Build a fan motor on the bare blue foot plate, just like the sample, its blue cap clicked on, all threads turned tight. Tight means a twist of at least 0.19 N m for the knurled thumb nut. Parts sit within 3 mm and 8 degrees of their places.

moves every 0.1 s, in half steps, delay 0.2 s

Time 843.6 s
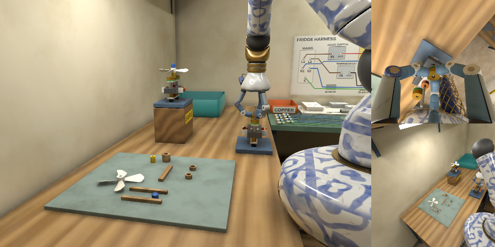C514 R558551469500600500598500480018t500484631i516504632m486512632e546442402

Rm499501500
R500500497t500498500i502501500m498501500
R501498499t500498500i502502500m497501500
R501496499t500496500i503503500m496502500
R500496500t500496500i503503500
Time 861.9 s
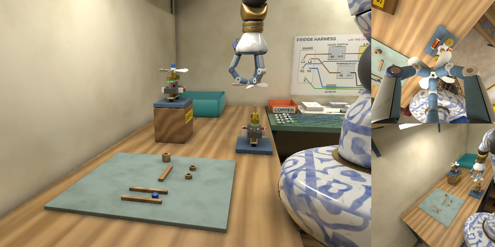C514 R551523456499600500598501482012t500486631i512507632m488507632e559428382

R506528503
R501514501
hold
Ri493496495m507496495
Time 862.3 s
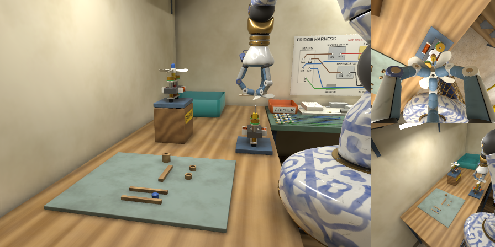C514 R556532459500600500598500482012t500486631i512507632m488507632e556431387

hold
hold
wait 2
R499502501499502501500
R498506504497502503500
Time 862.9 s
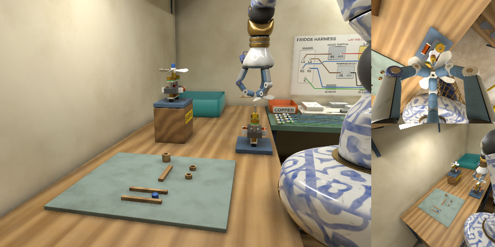C514 R556532460500600500598500482012t500486631i512506632m488507632e556431387

R498510504494502503500
R499510501
R499510501
R500510500
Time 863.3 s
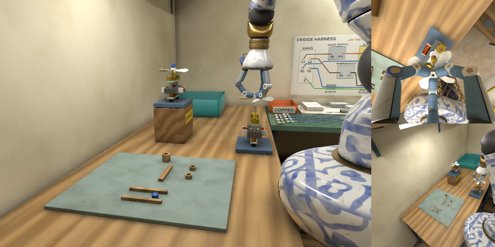C514 R556534460499600498598501480012t500486631i512506632m488507632e555432390

R500510500
R500510500
R500510500
R500512500
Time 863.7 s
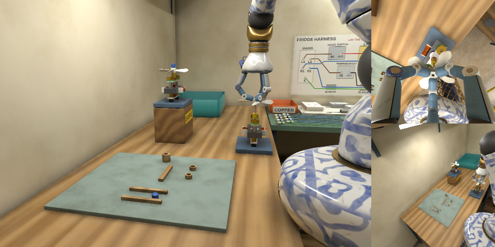C514 R555536460499600497598501480012t500486631i512506632m488507632e554433391

R500508500
hold
hold
hold
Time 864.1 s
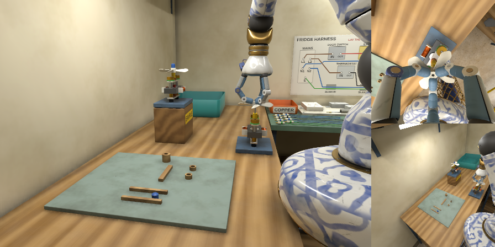C514 R555538460499600497598501480012t500486631i512506632m488507632e553434392

hold
hold
hold
R500512500
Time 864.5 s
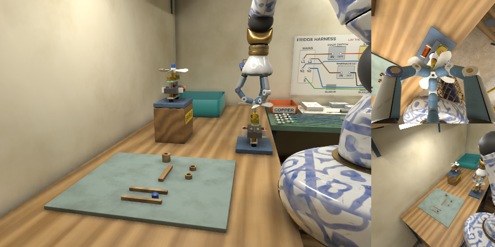C514 R555538460499600497598501480012t500486631i512506632m488507632e553434392

R500522500
R500524500
R500518500
R500510500
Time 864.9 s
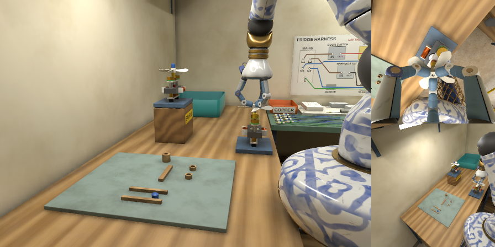C514 R555541460499600497598501480012t500486631i512506632m488507632e552434393

hold
hold
hold
hold
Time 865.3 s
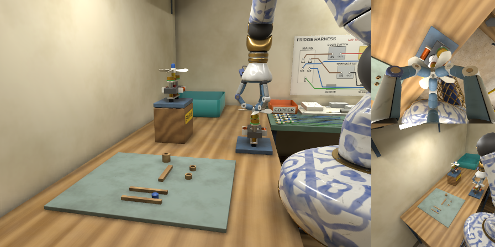C514 R555543460499600497598501480012t500486631i512506632m488507632e551435394

R500500500t500502500i496498498m503498498
R500502500t500501500i499500500m501500500
R500500500t500499500i501500500m499501500
Rt500498499i502501500m499501500
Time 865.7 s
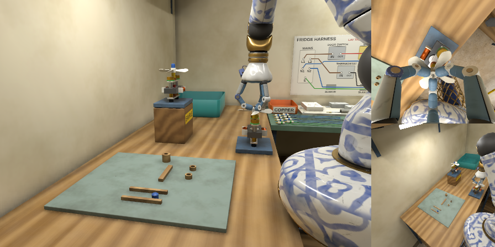C514 R555543460499600497598501480013t500485632i512506632m487507632e551435394

R500498500
R500494500m499500500
R500482500
R501464499t500500501i501501500m499501500
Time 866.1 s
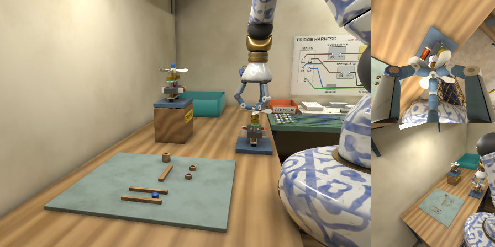C514 R555543460499600497598501480016t500483631i514507632m486508632e551435394

R500430497t500499501e515480469
R495408491t500499501i501501500e526472457
R466428460t500499501
R439466428499498499500
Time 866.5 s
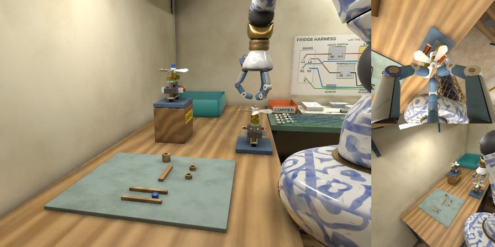C514 R555532460498600498598501480018t500483632i515508632m485508632e554432390

R423500408499496499500
R418522402500496500500
R416530400500496500500
R415530399
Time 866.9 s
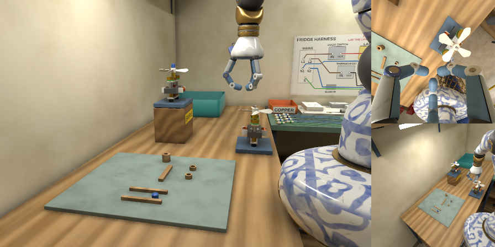C514 R542526444499600498598501482019t500482632i516508632m485509632e561426377

R415528399499496501500
R415528399499494501500
R416530398
R416530400500496500500
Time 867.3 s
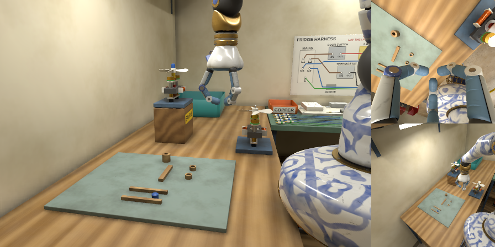C514 R523533422499600499599501485019t500482633i516508632m485509632e563425368

R416528400500496500500
R415528399499496501500
R415530399499496501500
R418534402499496501500
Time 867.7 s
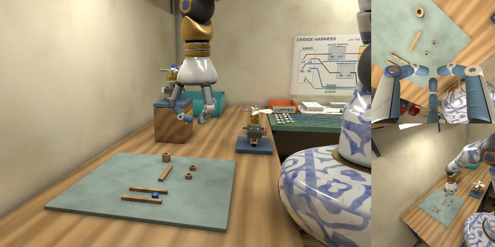C514 R505539400500600500599500488019t500482633i516508632m485509632e556427359

R426550414499496501500
R438564427
R458570452
R478566476
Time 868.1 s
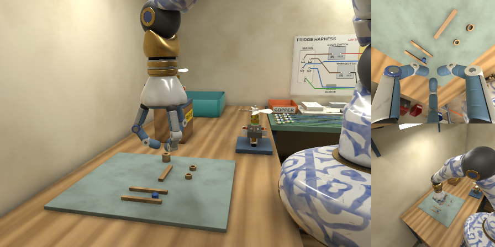C514 R488549380501600500600499491019t500482633i516508632m485509632e545434349

R490550493
R496530498
R499514501
hold
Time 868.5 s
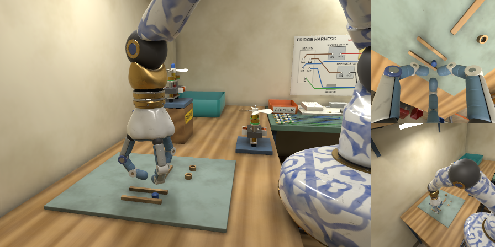C514 R484561375501600500600499491019t500482633i516508632m485509632e535442345

hold
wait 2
Rt500508508i492496502m508496502
hold
Rt500510505i492496501m508496501
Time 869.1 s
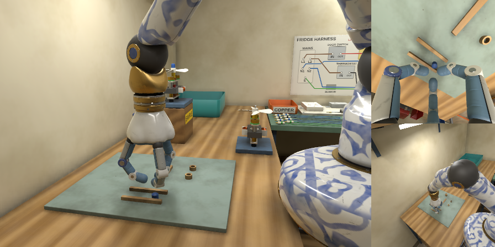C514 R483562375500600500600500491019t500482633i516508632m485509632e534443346

Rt500512500i492496501m508495501
Rt500509499i492496500m508495500
Ri492495500m508495500
Rt500504499i492495500m507495500
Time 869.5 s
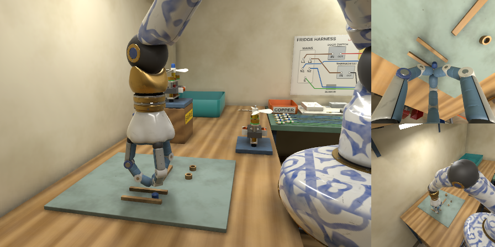C514 R483562375500600500600500491000t500493640i507504635m493504635e534443346

Ri493496501m506496501
Rt500505498i495498501m505497501
Rt500504499i497499502m503499502
Rt500502501i499500503m502500503
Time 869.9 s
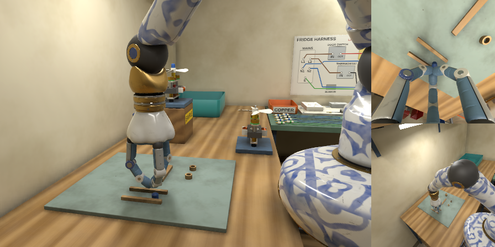C514 R483562375500600500600500491000t500492644i506503640m494503640e534443346

Rt500500502i499500503m500500503
Ri500501503m499501503
R503504500t500501500
R503508500501498501500
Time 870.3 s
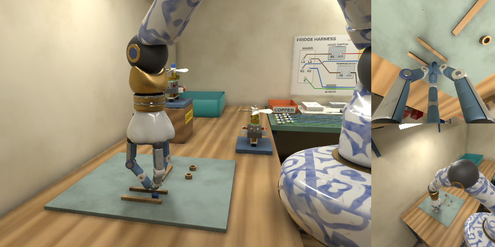C514 R483562375500600500600500491000t500491647i507503645m493504645e534443346

R503512500m501500500
R501512501500500500500
R499510501
R500508500
